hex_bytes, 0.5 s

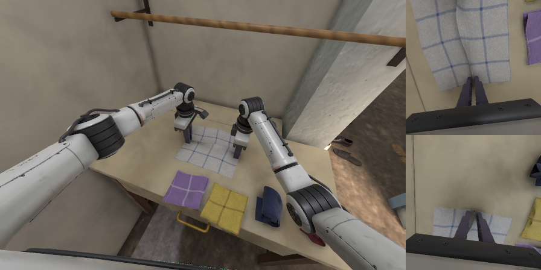R 152 563 386, 0 100 1, -36 1 -93, 21. L -68 563 467, 0 100 1, -36 0 -93, 10. Base. Head 6 49. Camera 1356, 0 75 66, 100 0 0

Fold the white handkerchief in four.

7FE7F77FA7F78047FBF377F68038008047FD7E7F6C800800800800800
